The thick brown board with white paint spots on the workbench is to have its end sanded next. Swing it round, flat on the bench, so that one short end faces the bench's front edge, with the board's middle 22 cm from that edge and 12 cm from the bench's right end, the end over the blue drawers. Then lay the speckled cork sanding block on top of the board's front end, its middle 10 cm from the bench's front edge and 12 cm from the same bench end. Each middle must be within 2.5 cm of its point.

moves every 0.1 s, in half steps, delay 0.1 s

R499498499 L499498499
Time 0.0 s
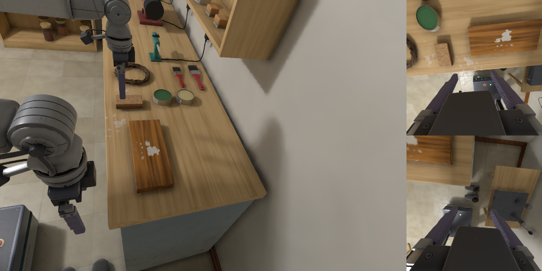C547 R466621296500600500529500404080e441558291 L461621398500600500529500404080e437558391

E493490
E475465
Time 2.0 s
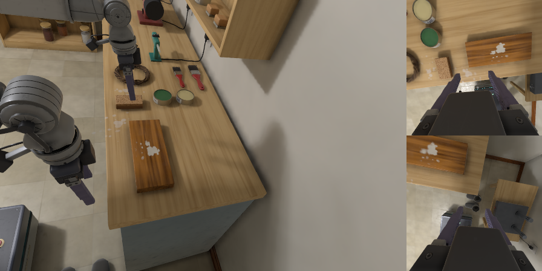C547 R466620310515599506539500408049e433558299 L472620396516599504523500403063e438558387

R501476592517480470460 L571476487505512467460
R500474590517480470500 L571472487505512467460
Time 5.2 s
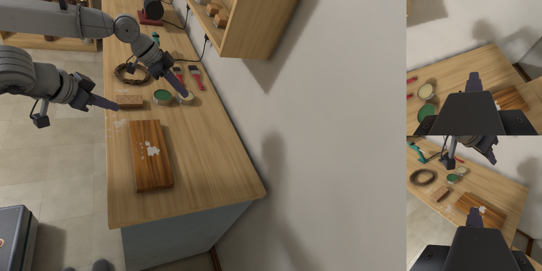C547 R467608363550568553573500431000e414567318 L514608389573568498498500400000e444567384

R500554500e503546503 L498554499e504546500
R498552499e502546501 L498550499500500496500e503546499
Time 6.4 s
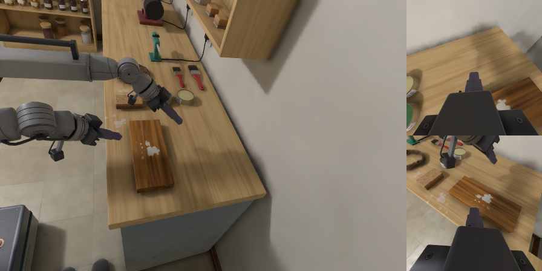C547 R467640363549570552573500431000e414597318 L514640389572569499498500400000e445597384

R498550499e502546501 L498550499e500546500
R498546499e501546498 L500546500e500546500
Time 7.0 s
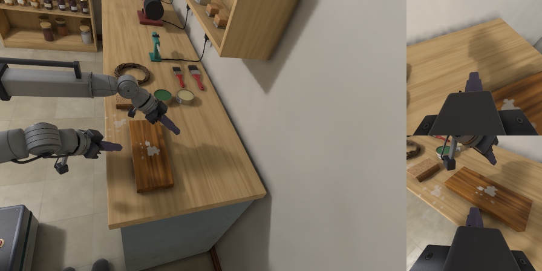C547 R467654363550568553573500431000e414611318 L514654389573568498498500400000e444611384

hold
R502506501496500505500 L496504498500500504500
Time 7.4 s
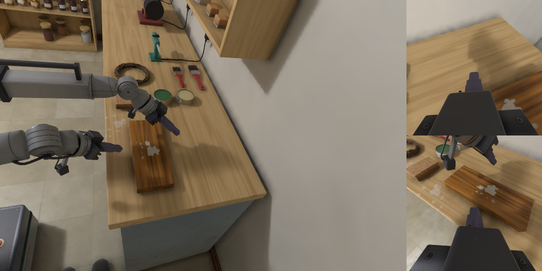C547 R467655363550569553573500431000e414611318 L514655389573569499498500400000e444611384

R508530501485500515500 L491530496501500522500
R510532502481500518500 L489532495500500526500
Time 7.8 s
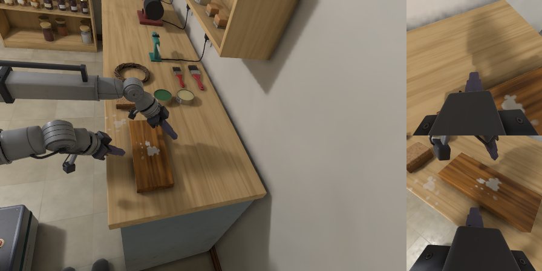C547 R469661363542579545573500431000e421611323 L512661388562579499498500400000e449611383

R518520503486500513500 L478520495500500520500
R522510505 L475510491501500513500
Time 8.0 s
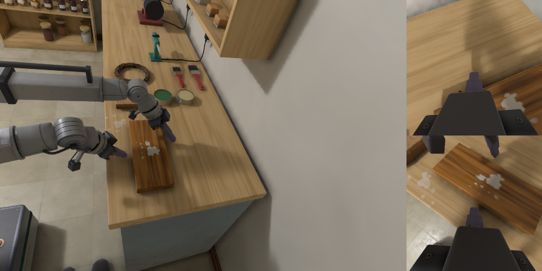C547 R470664363538583541573500431000e426611327 L511664388556583499498500400000e452611383

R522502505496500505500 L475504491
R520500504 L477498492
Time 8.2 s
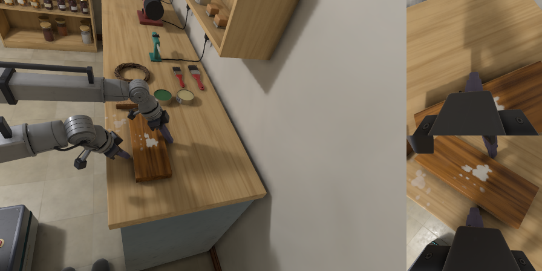C547 R473666364534587537573500432000e430611329 L509666387550586499498500400000e453611382

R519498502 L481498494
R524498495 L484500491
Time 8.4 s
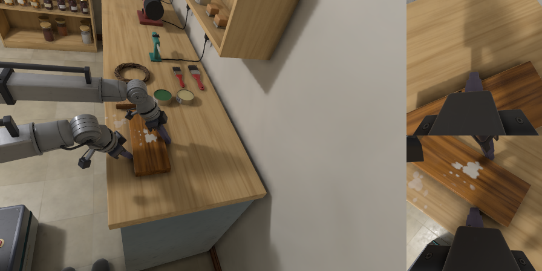C547 R475666365533587536573501432000e432611330 L507666387550587500498500400000e451611381

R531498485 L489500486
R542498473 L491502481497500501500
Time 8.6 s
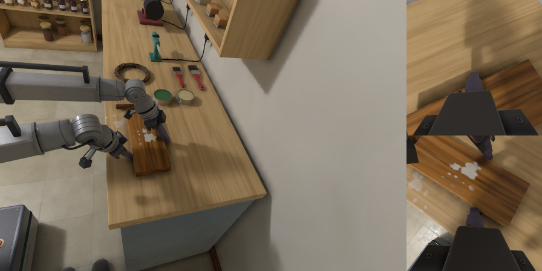C547 R475666365532587536573501432000e433611330 L506666388550586500499501400000e450611382

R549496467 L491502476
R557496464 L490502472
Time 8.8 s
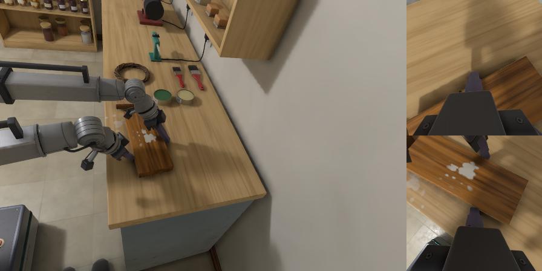C547 R477666363532588536573501432000e435611328 L506665388550586500499501400000e450611381

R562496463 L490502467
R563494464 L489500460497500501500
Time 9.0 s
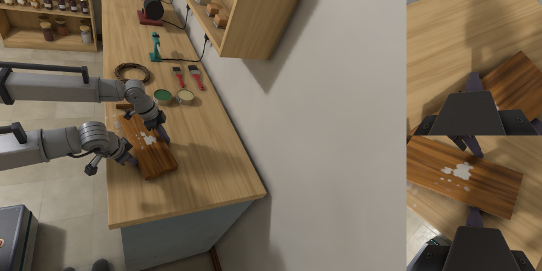C547 R480666360532588536573501432000e439611325 L506666387551586500499501400000e450611381

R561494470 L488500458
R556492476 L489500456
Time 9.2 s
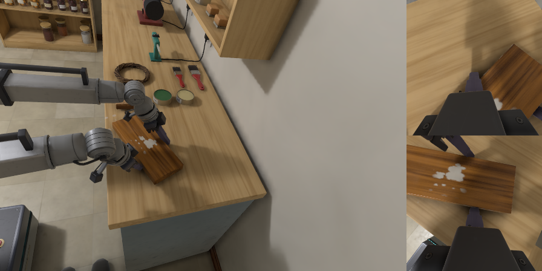C547 R487667353532588535573501432000e444611321 L506666384550586501500501400000e450611379

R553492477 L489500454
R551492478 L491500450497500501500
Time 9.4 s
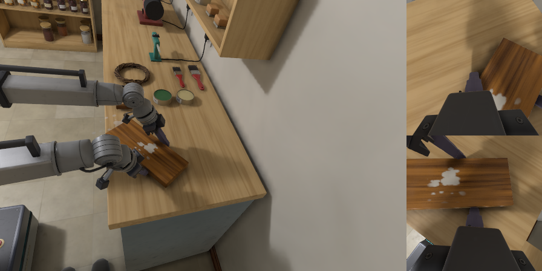C547 R492667349532588535573500432000e448611318 L506666382550586501500501400000e450611376

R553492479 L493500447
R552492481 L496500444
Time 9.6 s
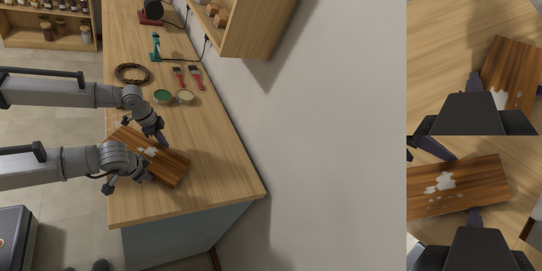C547 R495667346532588534573500431000e452611315 L505666380550586501501501400000e449611374

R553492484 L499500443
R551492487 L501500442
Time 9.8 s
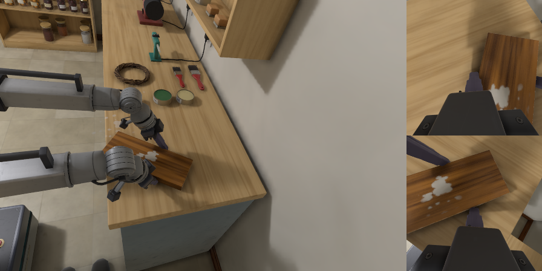C547 R501667342532588534573500431000e457611312 L505666376550587502501501400000e449611371

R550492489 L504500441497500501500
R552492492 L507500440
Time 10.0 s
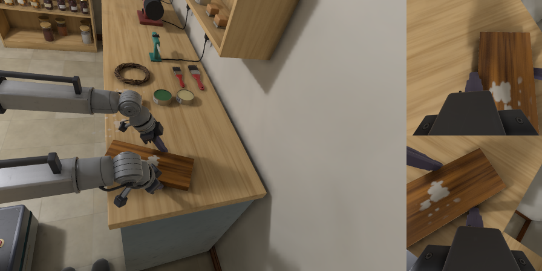C547 R506667338533588534573499431000e462611310 L505666372550587502501501400000e450611368

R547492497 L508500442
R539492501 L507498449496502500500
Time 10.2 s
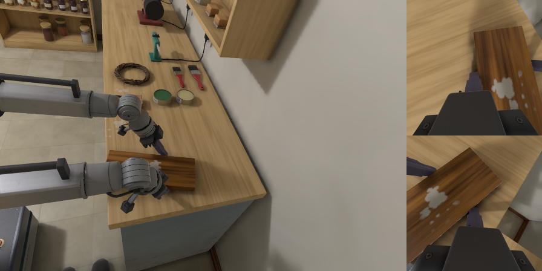C547 R511667335533588533572499431000e467611307 L506666369550587503502502400000e450611364

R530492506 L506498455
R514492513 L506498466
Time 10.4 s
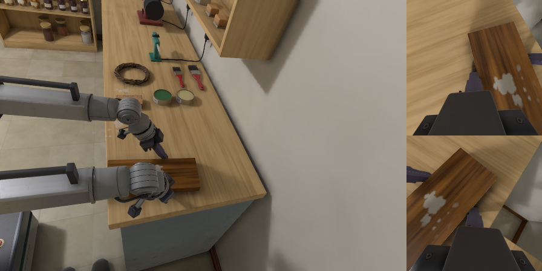C547 R516667333534588533572499431000e471611305 L506666366550587503503502400000e450611361

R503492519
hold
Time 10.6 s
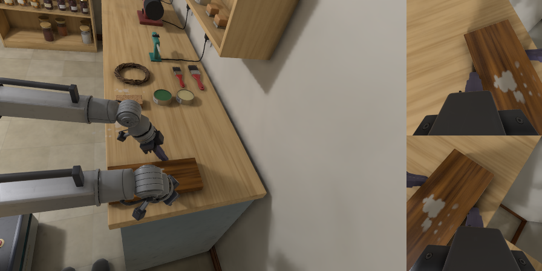C547 R518667332534588534572499431000e473611305 L507666364550587503503502400000e451611359

hold
R507492525 L514498482
R520492528 L528498486
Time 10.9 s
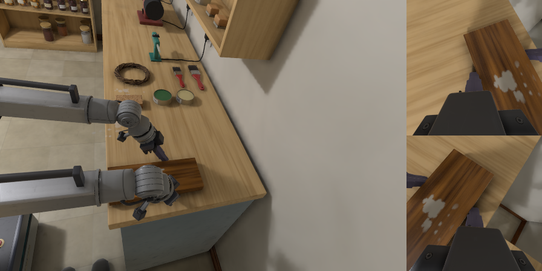C547 R518667332534588534572499431000e473611305 L507666364550587503503502400000e451611359

R528494532 L539498491
R528494532 L543498492
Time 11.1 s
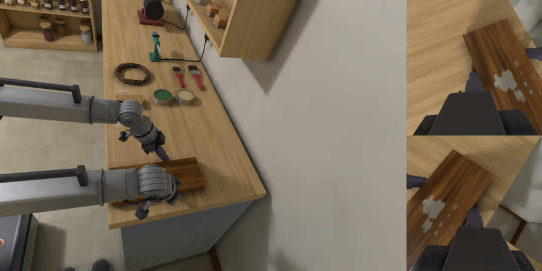C547 R521667332534588534572499431000e475611305 L509666364550587503503502400000e453611360

R528494532 L544498493
R528494532 L544498493
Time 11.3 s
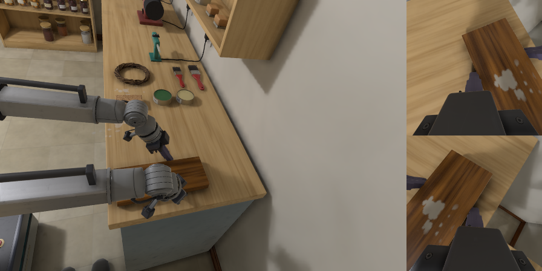C547 R524666333534588533572498431000e479611306 L511666365549587503503502400000e456611361

R528494532 L544498493
R526494531 L544498493
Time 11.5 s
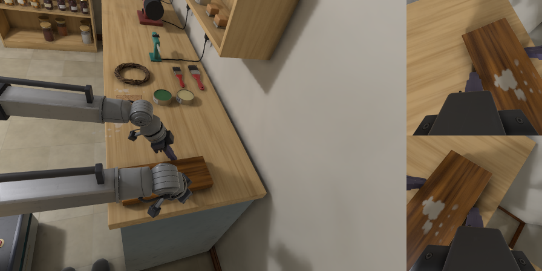C547 R528666335534588534572498431000e483611307 L515666366549587503503502400000e460611362

R524494530 L543498492
R516496529 L535498489
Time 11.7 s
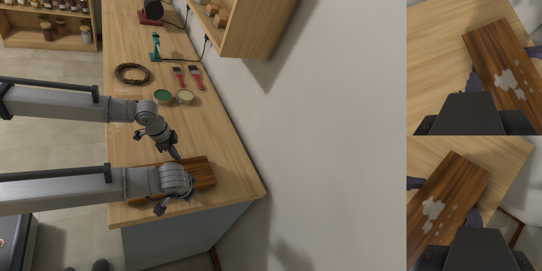C547 R532666336534588534572498430000e486611308 L519666367549587503503501400000e463611363

R507496525 L525498487
hold
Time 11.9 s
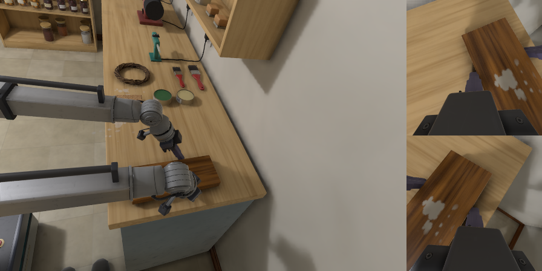C547 R534666336534588534572499430000e489611309 L521666368549587503503501400000e466611364

hold
hold
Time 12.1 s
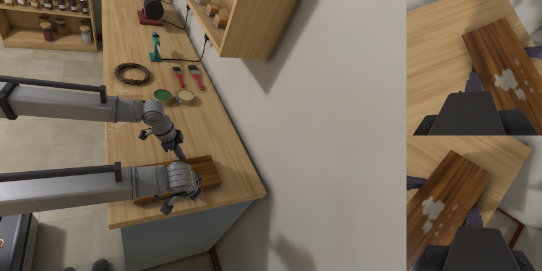C547 R535667337534588534572498430000e490611309 L523666368549587503503501400000e467611364

R497494503 L502496501
R501492483507496499500 L493496521497502497500
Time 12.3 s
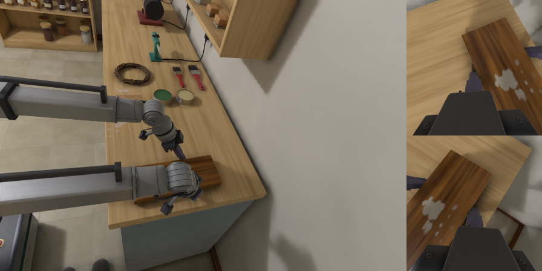C547 R535667337534588534572498430000e490611309 L523666368549587503503501400000e467611364

R497484462511498494500 L476486544498502490500
R487472444516498487520 L459474560500502480520
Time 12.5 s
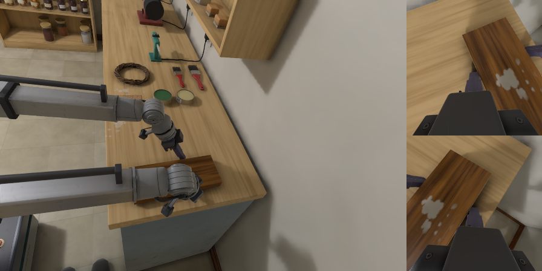C547 R536667336534587535573500431000e490611307 L522666370550587502502501400000e466611366

R468458443521498481500 L440458568499500471500
R457452444523500477540 L429452567499498467540
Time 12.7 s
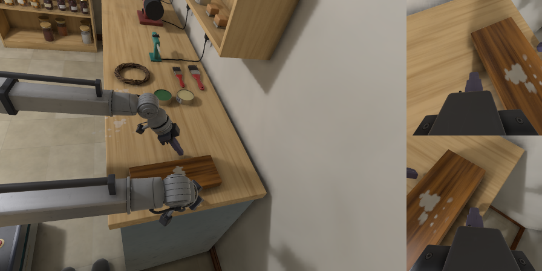C547 R535664330537584540573500432000e487611300 L519664376555584501502500400000e459611371

R451454448522500479500 L421456572500496470500
R451462453516500483540 L417464575501492477540
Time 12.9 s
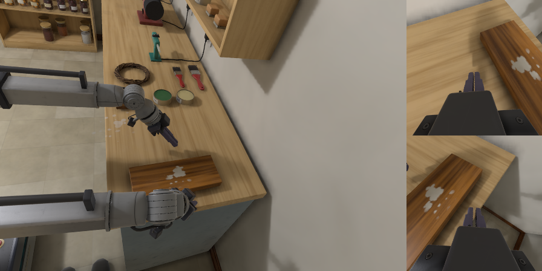C547 R531660324543577547573500432010e479611291 L512660383564577501502500400006e447611377

R453474453511500490540 L417474580502490486540
R451484457507500494540 L415484581501488492540
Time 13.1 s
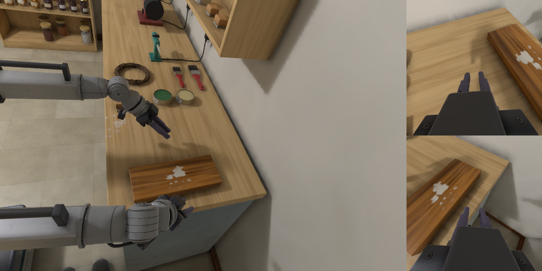C547 R526656319548571551573500432028e471612284 L503656391570571503505500400024e435612382

R454490456503500499540 L412490582500488496540
R454496460500500500534 L413494580500486500537
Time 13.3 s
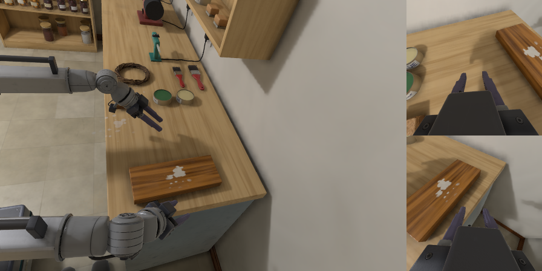C547 R521655314550569553573500432046e465612279 L495655399572569506509500400042e425612388

R455498459 L412498582500486500500
R453498458 L413498580500486500500
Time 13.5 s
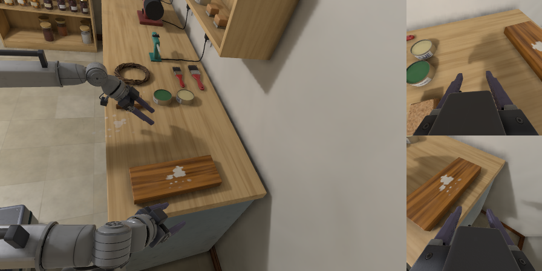C547 R516655310550569553573500432064e460611275 L486654407573568509513500401060e417611393

R454498460 L416498579500486500500
R456498461 L419498576500486500500
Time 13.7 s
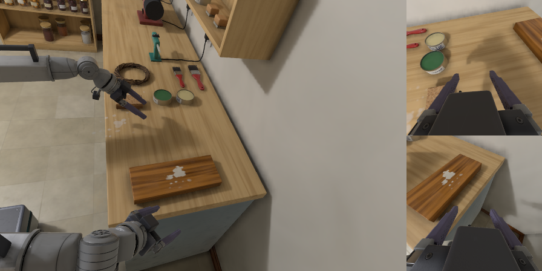C547 R513655307550569553573500432078e456611271 L479654413572568512517500401074e409611398

R460498465 L427500569500488500500
R467498470 L438498558502490501500
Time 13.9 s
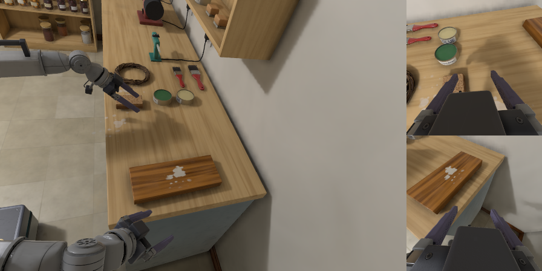C547 R508655303550569553573500432080e451611268 L471654422571568515522499402079e402611402

R475498478 L453498543502492501500
R483498484 L467498531
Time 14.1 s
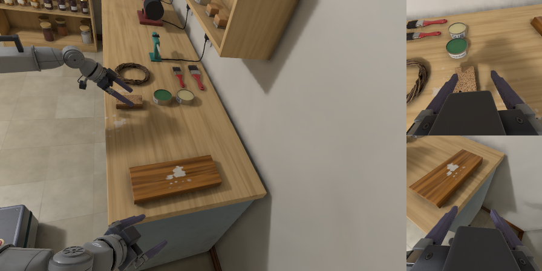C547 R504655299550569553573500432080e448611265 L462654430571568519526500404079e396611406

R491498492 L482498516500498500500
L493498506
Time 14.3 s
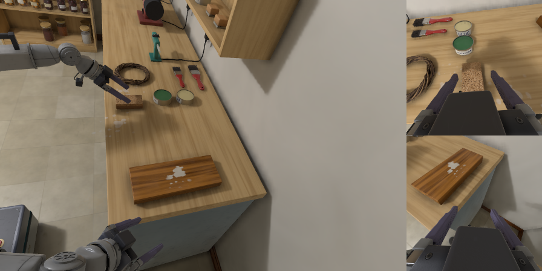C547 R502655297550569553573500432080e446611264 L458654433570568520528500404079e393611408

R498498499
hold
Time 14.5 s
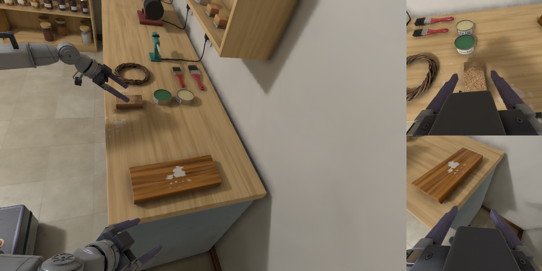C547 R501655297550569553573500432080e445611263 L457654434570568520528500404079e392611408

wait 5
L500508500498500506500
L502520501496500514500
